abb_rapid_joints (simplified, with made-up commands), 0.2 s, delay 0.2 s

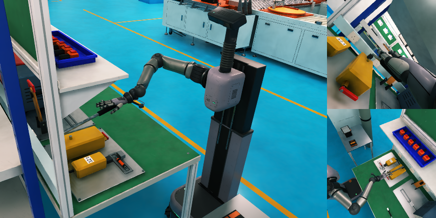R joints 105 72 59 112 12 43 -88, 586 -274 166, 51 -6 -86, 85 -10 52, 41, tips 58 74 73, 29 122 78, 5 132 82, -19 124 79. Torso joints 767. Camera 1218 910 956, -56 -67 -49, -79 61 7
MoveAbsJ [105.3,72.4,58.8,112.2,12.1,42.9,-88.3], v10, fine, tool0;
g_MoveTo 40.7;
Set_thumb [57.8,73.8,72.6];
Set_index [29.0,122.4,78.0];
Set_middle [4.6,131.9,81.8];
Set_ring [-19.2,123.8,78.9];
Set_torso [767.0];

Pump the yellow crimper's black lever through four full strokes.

MoveAbsJ [93.6,70.3,57.8,109.6,-6.1,43.5,-72.1], v300, fine, tool0;
g_MoveTo 41.0;
Set_thumb [57.5,73.7,72.9];
Set_index [29.1,122.5,77.8];
Set_middle [4.5,131.5,82.0];
Set_ring [-19.2,123.9,78.7];
